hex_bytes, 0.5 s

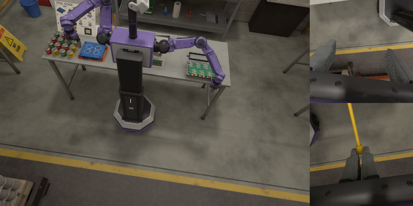R 637 1475 1020, 0 100 0, 99 0 -13, 10. L -571 1169 1208, 0 100 0, 91 0 -41, 94. Base. Camera 1525, 6 86 50, 100 -7 0

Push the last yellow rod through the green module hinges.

9E9803803800800800FFF800800800800800800000800800800
